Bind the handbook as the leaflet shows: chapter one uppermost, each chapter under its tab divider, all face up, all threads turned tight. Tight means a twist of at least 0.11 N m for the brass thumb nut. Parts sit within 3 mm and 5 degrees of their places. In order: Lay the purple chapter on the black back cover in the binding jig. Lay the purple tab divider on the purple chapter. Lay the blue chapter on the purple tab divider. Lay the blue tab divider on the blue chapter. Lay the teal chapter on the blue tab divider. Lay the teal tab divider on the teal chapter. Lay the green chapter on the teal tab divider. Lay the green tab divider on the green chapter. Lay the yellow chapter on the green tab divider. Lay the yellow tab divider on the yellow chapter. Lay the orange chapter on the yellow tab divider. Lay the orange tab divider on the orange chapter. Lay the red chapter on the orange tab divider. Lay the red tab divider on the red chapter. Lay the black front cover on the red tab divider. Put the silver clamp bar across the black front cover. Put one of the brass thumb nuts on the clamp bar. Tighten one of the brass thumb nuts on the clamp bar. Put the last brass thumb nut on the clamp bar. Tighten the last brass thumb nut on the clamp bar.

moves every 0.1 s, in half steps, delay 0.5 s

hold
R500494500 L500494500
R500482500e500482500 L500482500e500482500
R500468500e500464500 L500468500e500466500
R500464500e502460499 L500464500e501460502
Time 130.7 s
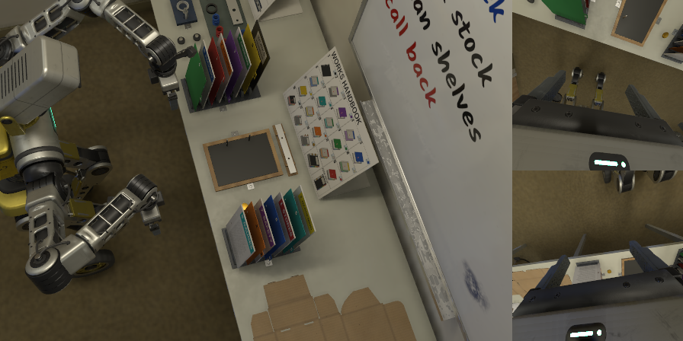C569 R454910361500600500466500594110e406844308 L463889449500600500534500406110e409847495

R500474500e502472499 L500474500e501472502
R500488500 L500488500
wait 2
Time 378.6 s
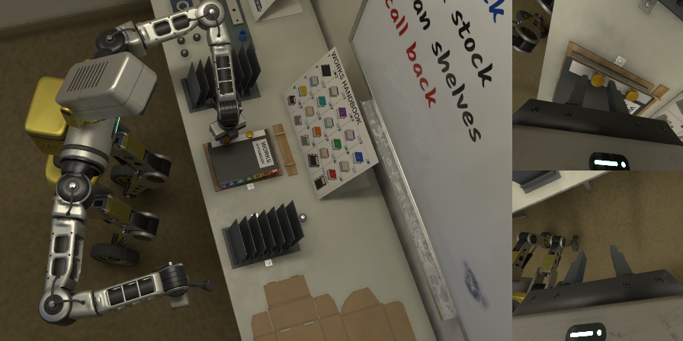C569 R476922307500600500519500402044e406878292 L508960443500600500583500556036e491875507

L531500509500462500500
L531500509500460500500
L533500508500462500500
L533502508500462500500
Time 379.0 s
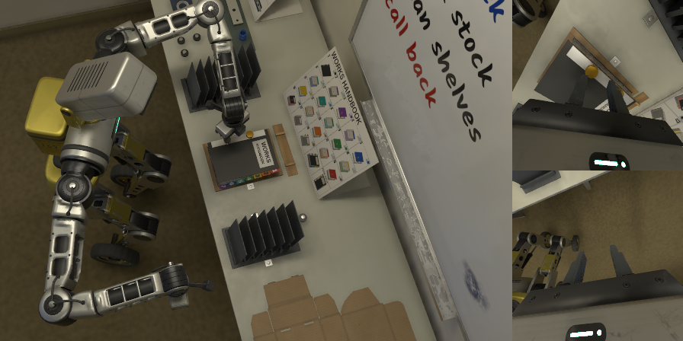C569 R476922307500600500519500402044e406878292 L513958445500600500564500577036e491874507

L531502509500462500500e503496493
L525508507500464500500
L518516504500468500500
L507526503500472500500
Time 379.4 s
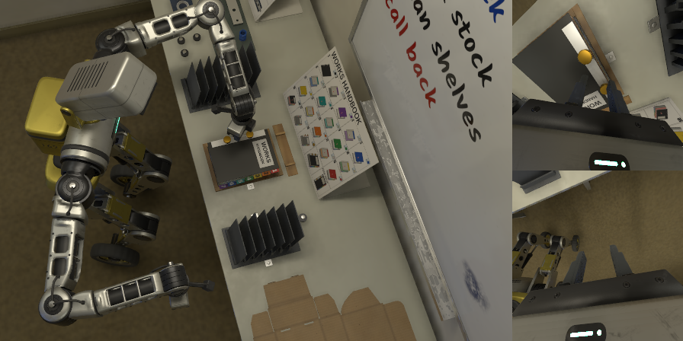C569 R476922307500600500519500402044e406878292 L520958447500600500539500592036e492875506

L503530500500474500500
L500526500500480500500
L500514500
L500506500
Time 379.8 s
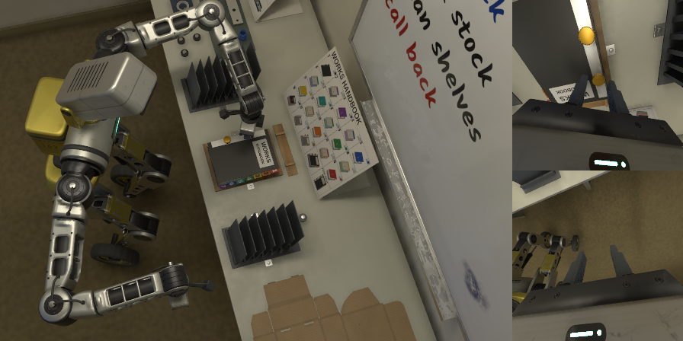C569 R475922307500600500519500402044e406878292 L526960448500600500513500599036e492876505

hold
hold
L500500500500500500464
hold
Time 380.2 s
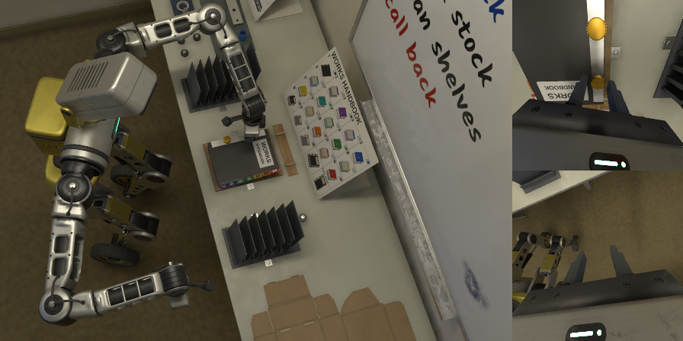C569 R476922307500600500519500402044e406878292 L527965448500600500496500600036e493879504

hold
hold
L500500500500508500500
L500500500500546500500
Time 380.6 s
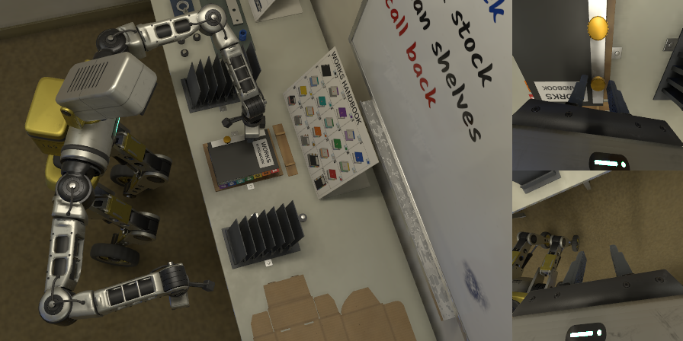C569 R476922307500600500519500402044e406878292 L527966448500600500496500600036e493879504

L500500500499588498500e502496499
L500500500499610498500
L499500498500608500500
L499500498500570500500
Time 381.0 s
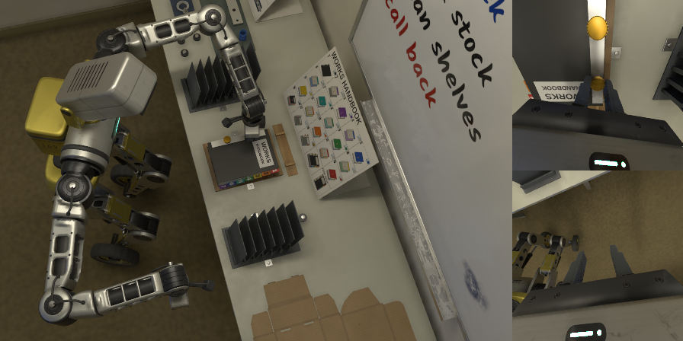C569 R476922307500600500519500402044e406878292 L527966449500600500496500600024e493879504

L499500498500528500500
hold
hold
L499500498500500500516
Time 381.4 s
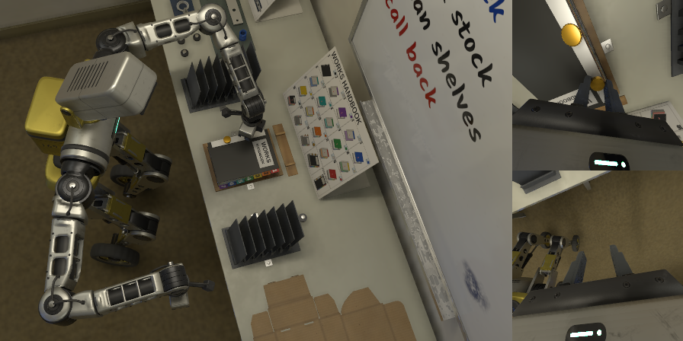C569 R476922307500600500519500402044e406878292 L527966449500600500555500583025e493879504

hold
hold
hold
L501494502
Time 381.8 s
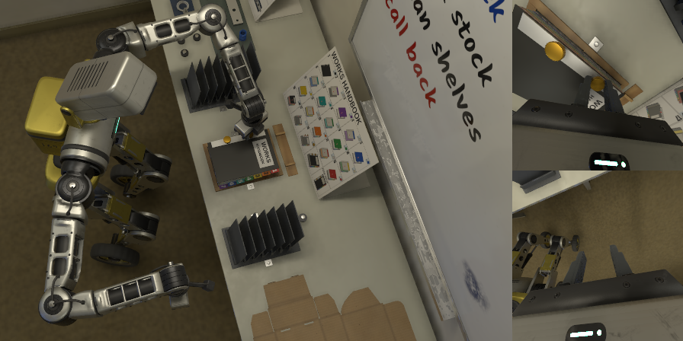C569 R476922307500600500519500402044e406878292 L527966449500600500571500570024e493879504

L498462501
L494428499500496500500
L479416495498486501500e488450521
L463422493498478501500
